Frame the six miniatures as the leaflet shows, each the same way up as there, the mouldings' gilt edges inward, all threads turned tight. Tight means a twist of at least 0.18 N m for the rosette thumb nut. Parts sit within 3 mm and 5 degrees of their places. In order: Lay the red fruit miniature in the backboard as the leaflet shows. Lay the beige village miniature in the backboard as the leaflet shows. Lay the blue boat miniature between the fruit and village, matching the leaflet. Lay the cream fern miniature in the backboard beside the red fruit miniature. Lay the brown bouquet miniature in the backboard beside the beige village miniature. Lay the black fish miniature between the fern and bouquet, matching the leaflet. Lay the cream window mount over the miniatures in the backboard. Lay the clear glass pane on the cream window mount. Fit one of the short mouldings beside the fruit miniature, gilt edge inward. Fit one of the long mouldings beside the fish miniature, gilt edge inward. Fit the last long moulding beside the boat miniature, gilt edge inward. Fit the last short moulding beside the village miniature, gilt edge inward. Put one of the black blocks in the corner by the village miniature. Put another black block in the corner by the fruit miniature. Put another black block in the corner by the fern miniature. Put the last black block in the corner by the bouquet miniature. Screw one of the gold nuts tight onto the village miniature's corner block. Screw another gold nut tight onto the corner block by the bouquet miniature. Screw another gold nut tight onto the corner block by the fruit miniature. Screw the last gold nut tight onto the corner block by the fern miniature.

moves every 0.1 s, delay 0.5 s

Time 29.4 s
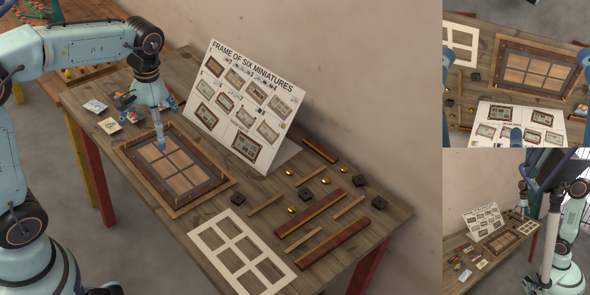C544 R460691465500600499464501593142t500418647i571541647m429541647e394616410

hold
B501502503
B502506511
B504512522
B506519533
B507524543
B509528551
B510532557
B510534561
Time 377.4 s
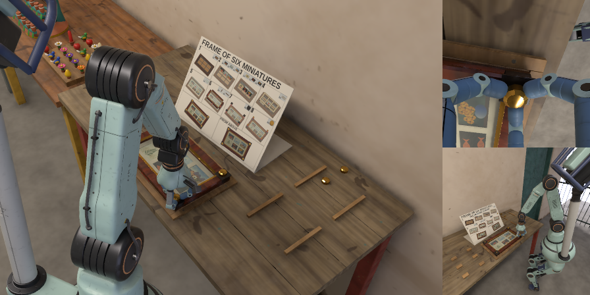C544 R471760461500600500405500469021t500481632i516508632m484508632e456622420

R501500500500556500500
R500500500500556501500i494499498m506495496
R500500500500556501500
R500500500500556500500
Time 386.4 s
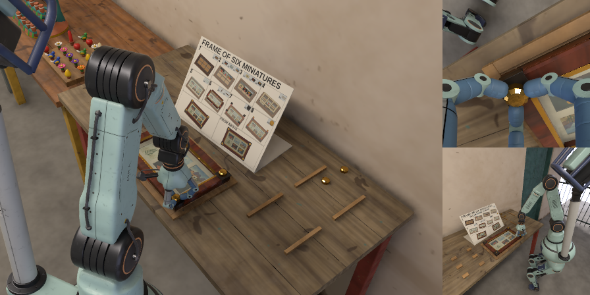C544 R472760461500600500545500589021t500481632i516508632m484509632e456622420

R500499500500555500500
R500499500500555500500
R500499500500554500500
R500499500500555500500
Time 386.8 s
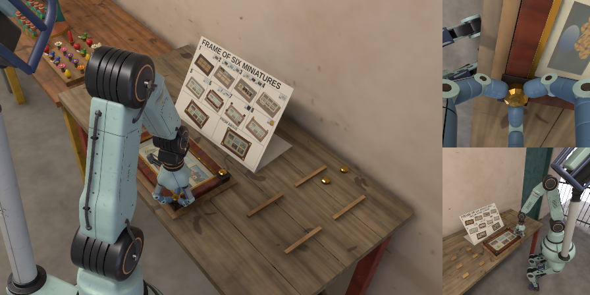C544 R472760461500600500596500527021t500481632i516508632m484509632e456622420

R500499500500556500500
R500499500499554500500
R500499500499547500500
R500499500500537500500
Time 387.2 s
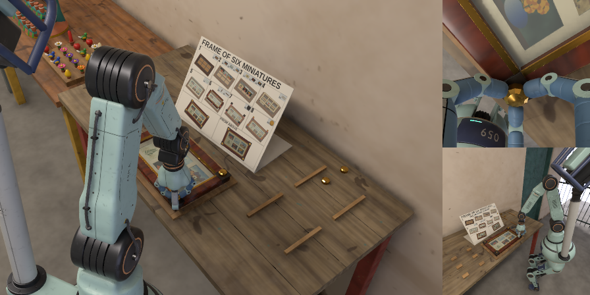C544 R472760461500600500585500447021t500481632i516508632m484509632e456622420

R500499500500521500500
R500499500500508500500
hold
Ri493498496m505495497
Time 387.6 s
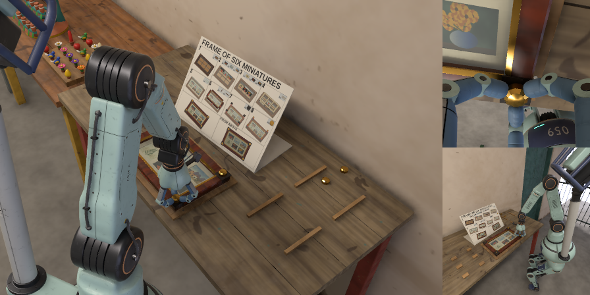C544 R472760461500600500518500402021t500481632i516508632m484509632e456622420

hold
hold
R500498500
hold
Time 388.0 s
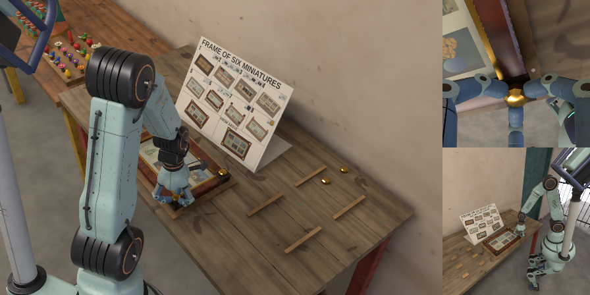C544 R471760461500600500483500401021t500481632i516508632m484509632e456622420

hold
R500498500500487500500t500503498i495497497m504497497
R500498500500473500500t500501499i498499499m502499499
R500497500500460500500t500499500i501500500m499501500
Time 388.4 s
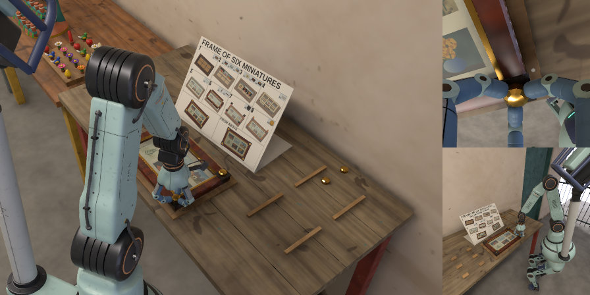C544 R472760461500600500483500402021t500481632i516509632m484508632e456622420

R500497500500450500500t500497500i503501500m498502500
R500498500501445500500t500496500i504502500m497502500
R500499500501445500500
R500500500500445500500i502501500m498502500
